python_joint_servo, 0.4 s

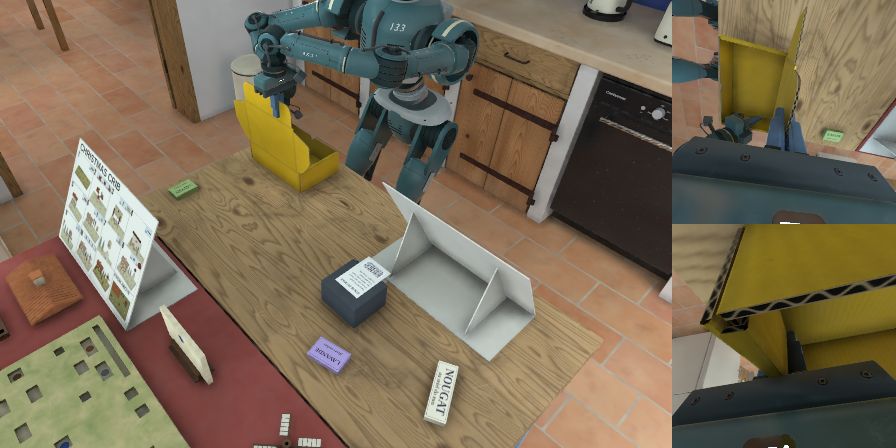R joints 70 50 -98 118 38 -68 79, 460 -183 822, 49 1 -87, -3 100 0, 10. L joints 102 5 -89 64 100 -97 -29, 518 -13 1057, 0 0 -100, 100 1 0, 2. Torso joints 385. Base. Camera 1251 1005 1816, -50 -53 -69, -73 68 0
right.servo_j([1.218, 0.876, -1.708, 2.054, 0.655, -1.183, 1.373])
right.gripper.move(0.010)
left.servo_j([1.777, 0.085, -1.550, 1.124, 1.741, -1.691, -0.505])
left.gripper.move(0.002)
torso.move(0.385)
base.move(0.000, 0.000, 0.000)

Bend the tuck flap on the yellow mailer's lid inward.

right.servo_j([1.193, 0.879, -1.722, 2.043, 0.602, -1.152, 1.387])
right.gripper.move(0.008)
left.servo_j([1.831, 0.209, -1.633, 1.568, 1.408, -1.481, -0.183])
left.gripper.move(0.000)
torso.move(0.384)
